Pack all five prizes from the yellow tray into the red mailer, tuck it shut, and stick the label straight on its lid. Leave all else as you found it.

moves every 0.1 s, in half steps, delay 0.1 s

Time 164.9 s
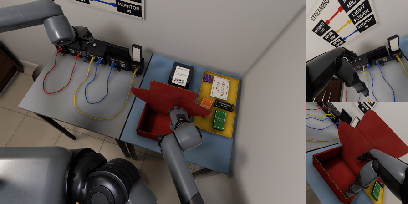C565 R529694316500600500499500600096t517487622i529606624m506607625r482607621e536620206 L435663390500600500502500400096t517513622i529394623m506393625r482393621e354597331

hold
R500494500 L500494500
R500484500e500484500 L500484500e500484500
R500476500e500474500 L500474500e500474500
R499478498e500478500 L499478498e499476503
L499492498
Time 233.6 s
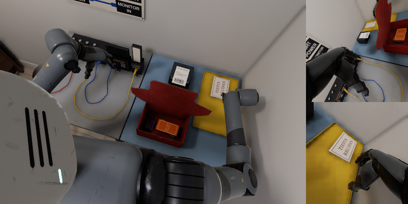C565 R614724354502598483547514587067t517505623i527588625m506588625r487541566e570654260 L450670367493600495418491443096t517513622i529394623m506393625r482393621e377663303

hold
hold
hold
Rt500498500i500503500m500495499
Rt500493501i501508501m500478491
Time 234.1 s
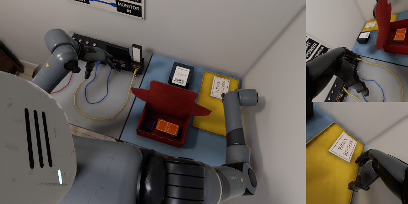C565 R614724354503598483547514587067t517505623i527588625m506588625r487541566e570654259 L450670367493600495418491443096t517513622i529394623m506393625r482393621e377663303

Rt500487500i501514500m500463473
Rt500485498i501513498m500464461
Rm500479462
hold
hold
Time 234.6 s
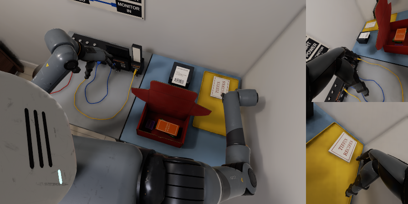C565 R614724354503599483547514587068t517488622i529601625m506545581r487541566e570654259 L450670367493600495418491443096t517513622i529394623m506393625r482393621e377663303

Rm500499497
hold
Rm500500499
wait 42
R496514497
R495528496
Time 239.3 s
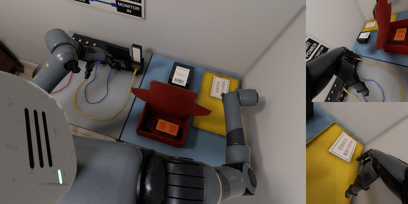C565 R614724354503599483547514587069t517487622i529601625m506544575r487541566e570654259 L450670367493600495418491443096t517513622i529394623m506393625r482393621e377663303

R495530496
R497524499
R500522500
R500516500500498500500
R493510499500492500500
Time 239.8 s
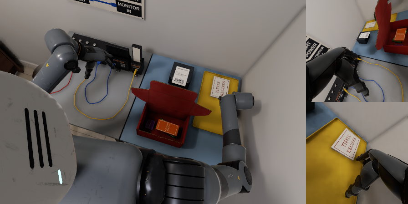C565 R614731354503598483546514587069t517487622i529602625m506544575r487541566e568656261 L450670367493600495418491443096t517513622i529394623m506393625r482393621e377663303

R486504499500484500500
R481500495500478500500
R481498495500476500500
R481498495500476500500
R481500495500476500500
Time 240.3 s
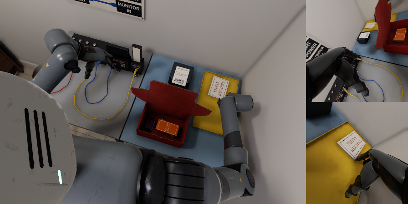C565 R610732353506598484531514594069t517487622i529602625m506544575r487541566e569655259 L450670367493600495418491443096t517513622i529394623m506393625r482393621e377663303

R482500496500476500500
R481500499500476500500
R482500501500478500500
R487498501500482500500
R496490500500490500500
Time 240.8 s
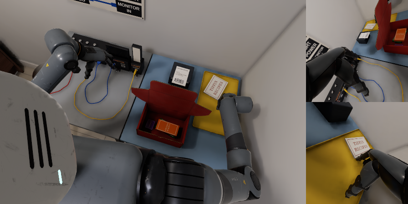C565 R605732352510598485510514599069t517487622i529602625m506544575r487541566e571653256 L450670367493600495418491443096t517513622i529394623m506393625r482393621e377663303

R501482502500496500500
R503466514502492499500
R499458528507482496500
R494466542513466490500
R489480550516454487500
